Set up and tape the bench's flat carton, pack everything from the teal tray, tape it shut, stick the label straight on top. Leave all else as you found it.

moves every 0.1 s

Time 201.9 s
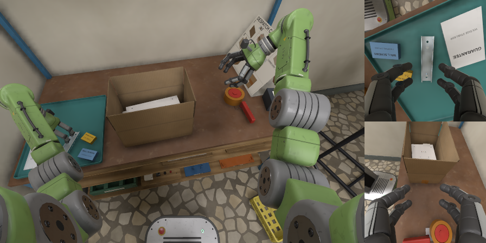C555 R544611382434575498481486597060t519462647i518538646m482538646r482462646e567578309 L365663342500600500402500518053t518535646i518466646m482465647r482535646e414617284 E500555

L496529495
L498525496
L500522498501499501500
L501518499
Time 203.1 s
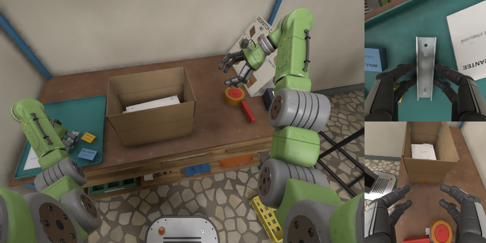C555 R544611382434575498481486597060t519462647i518538646m482538646r482462646e567578309 L364679341500600500401500517036t518526646i518473646m482474647r482526646e415622282 E500555

Lt500485495i500522493m500522492r500478493
Lt500476491i500534486m500533486r500467486
Lt500477491m500532486r500468486
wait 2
L500486499i500531487
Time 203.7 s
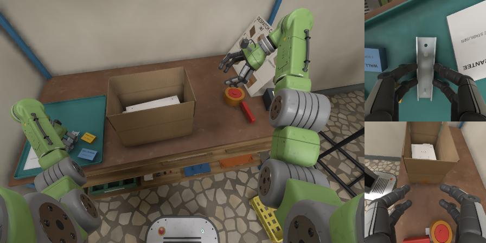C555 R544611382434575498481486597060t519462647i518538646m482538646r482462646e567578309 L364679341500600500401500517030t518523645i518477645m482477645r482523645e415622282 E500555

L500473501
L499462508
L499458515500499499500
L497452526500497499500
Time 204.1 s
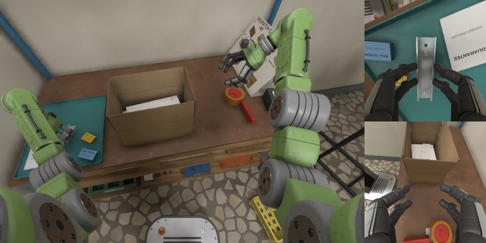C555 R544611382434575498481486597060t519462647i518538646m482538646r482462646e567578309 L363667344500600501401500516030t518523645i518477645m482477645r482523645e413616285 E500555

L498449533499496499500
L505447537500495500500
L513448536500494500500
L521448534500494500500
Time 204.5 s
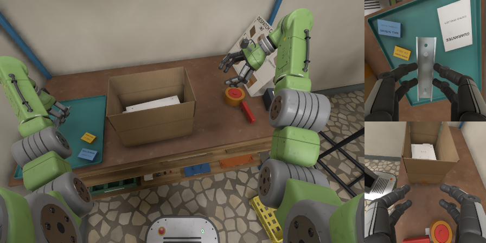C556 R544611382434575498481486597060t519462647i518538646m482538646r482462646e567578309 L364649356501600500401501511030t518523645i518477645m482477645r482523645e410599297 E500555

L527449532500494499500
L535452529500494499500
L541456526500493500500
L547460523500493500500
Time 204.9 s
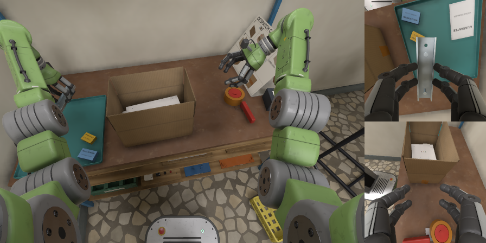C556 R544611382434575498481486597060t519462647i518538646m482538646r482462646e567578309 L377627371501600499400501500030t518523645i518477645m482477645r482523645e414583305 E500555

L551465519500493500500e524476514
L555470514500494500500
L559474511500494500500
L562481506500494499500
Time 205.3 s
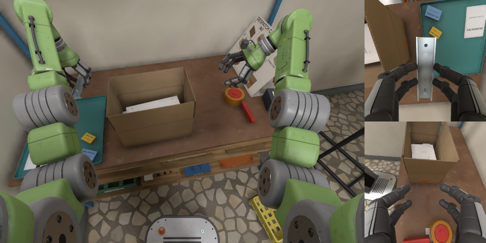C556 R544612382434575498481486597060t519462647i518538646m482538646r482462646e567578309 L399615378500600500400500491030t518523645i518477645m482477645r482523645e425574308 E500555

L563486502500494500500e531493500
L564492498500495500500e532501498
L564497495500495500500e532505495
L563503490499496499500e531507491
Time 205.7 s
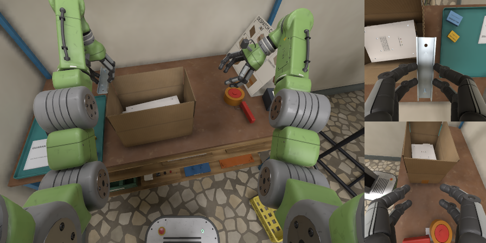C556 R544611382434575498481486597060t519462647i518538646m482538646r482462646e566578309 L425611379500600500401500483030t518523645i518477645m482477645r482523645e438574306 E500555

L560509486499497499500e529510488
L549521487500497500500
L535532489
L518545493
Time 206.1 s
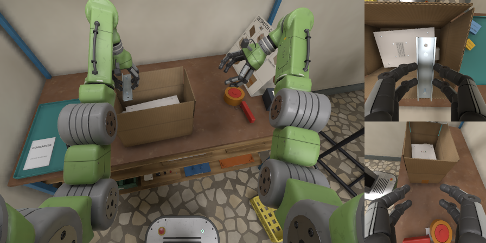C555 R544611382434575498481486597060t519462647i518538646m482538646r482462646e566577309 L444617375499600501402499479030t518523645i518477645m482477645r482523645e448581300 E500555

L506553497499500499500
L500557499
L499556499
L499551498
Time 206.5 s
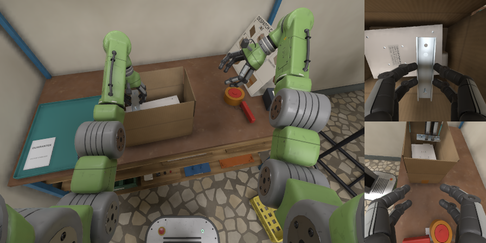C556 R544611382434575498481486597060t519462647i518538646m482538646r482462646e567577309 L447641374500600499402500479030t518523645i518477645m482477645r482523645e449596299 E500555

L499544498
L499534498
L499525498
L499513498
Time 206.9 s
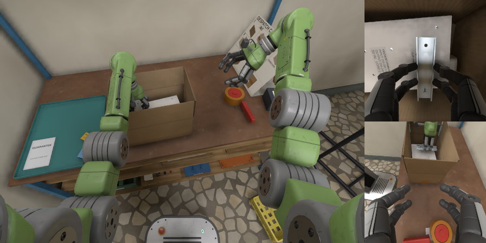C555 R544611382434575498481486597060t519462647i518538646m482538646r482462646e566577309 L447656374500600499402500479030t518523645i518477645m482477645r482523645e449605297 E500555

hold
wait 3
Lt500481493i500527489m500527489r500472489
Lt500487496i500519494m500519494r500481494
Lt500496499i500507499m500507499r500493499
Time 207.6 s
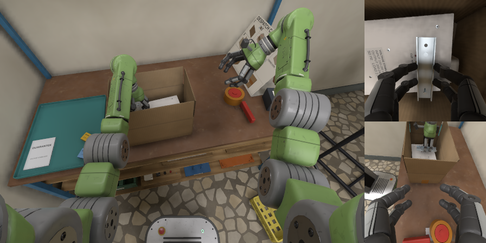C555 R544611382434575498481486597060t519462647i518538646m482538646r482462646e566577309 L447658374500600500402500479030t518523645i518477645m482477645r482523645e449606297 E500555

L499498499t500501500i500499500m500499500r500501500
Lt500501500
L499496499501499500500t500499499i500501499m500501499r500499499
L500487499t500499499i500501499m500501499r500499499
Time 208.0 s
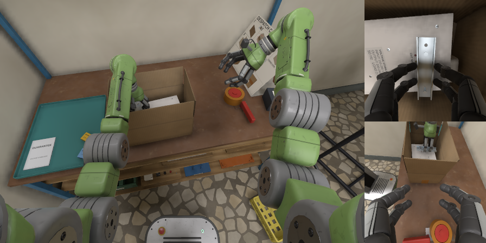C555 R544611382434575498481486597060t519462647i518538646m482538646r482462646e566577309 L447657374500600500402500478034t518525646i518475646m482476646r482525646e449606297 E500555

L500475499500500500500t500502500i500498500m500498500r500502500
L500459499t500506501i500493501m500493501r500506501
L500446499t500507501i500493501m500493501r500507501
L499439498i500494501m500494501
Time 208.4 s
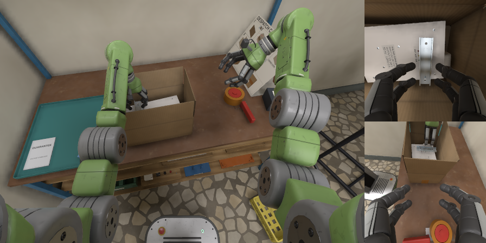C555 R544611382434575498481486597060t519462647i518538646m482538646r482462646e566577309 L447642374500600501402500478042t518529646i518471646m482471646r482529646e449597298 E500555

L498437498r500503500
L492440500499499500500t500502500
L483446503499497500500i500498500m500498500r500502500
L466459506500493500500i500499500
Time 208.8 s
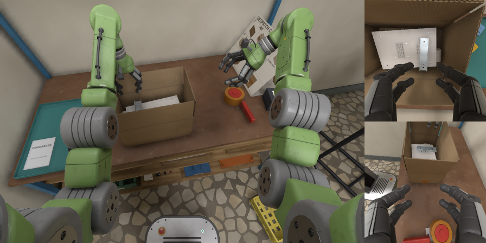C555 R544611382434575498481486597060t519462647i518538646m482538646r482462646e566577309 L445621374500600500403500477048t518532646i518468647m482468647r482532646e447579301 E500555

L450473508500489500500t500501500i500499500e477478515
L439486505500486500500i500499500e471489514
L436493500500483500500t500501500m500499500r500501500e469494509
L436501492500480500500i500499500e469500502
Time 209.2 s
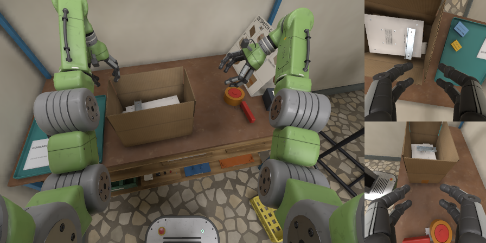C556 R544611382434575498481486597060t519462647i518538646m482538646r482462646e566577309 L421611377500600500409500459050t518533646i518467647m482467646r482533646e437572305 E500555

L438507486500479500500t500502500i500498500m500498500r500502500e470505497
L442515478500477501500
L448521473501476501500i500498500r500502500
L456529466501476501500
